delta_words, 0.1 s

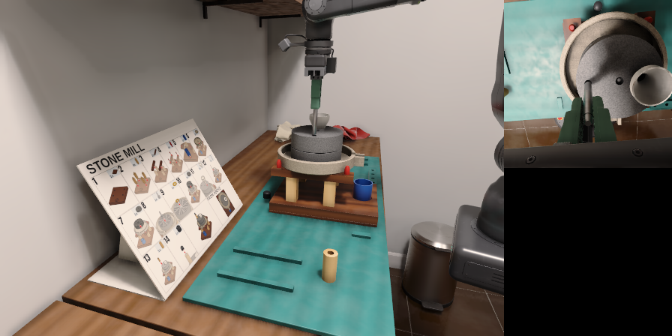R 163 140 843, 0 100 0, 32 0 95, 11. Camera 1258, -1 35 94, 100 2 0

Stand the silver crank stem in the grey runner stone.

R down 6 tipaway 0 close 10
